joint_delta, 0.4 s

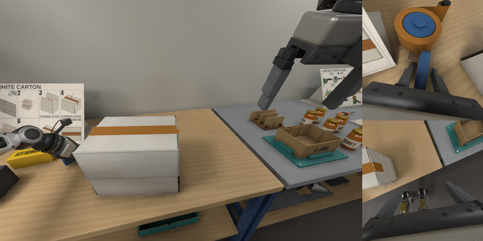R joints 120 51 -70 113 114 -115 69, 344 -209 337, 25 0 -97, 1 -100 1, 110. L joints 85 68 -103 77 117 -39 -40, 563 399 18, 53 -35 -77, -54 -84 0, 44. Torso joints 345. Base. Camera 131 -1 423, 86 -1 -50, -1 -100 0

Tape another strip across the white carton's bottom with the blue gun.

L498499500500500502500485 B500500500
